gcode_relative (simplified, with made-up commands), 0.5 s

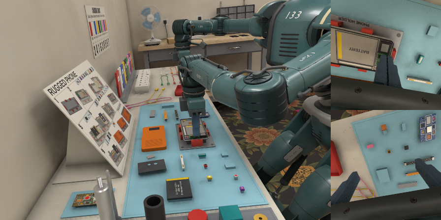R 401 -286 133, 0 0 -100, 0 100 0, 110. L 409 74 48, 0 0 -100, 0 100 0, 1. Base. Camera 497 817 408, 0 -94 -35, -100 3 -9

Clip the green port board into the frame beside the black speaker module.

T2 G91 G1 X5.4 Y-1.4 Z-1.6 A0.0 B0.0 C0.0 S0.1
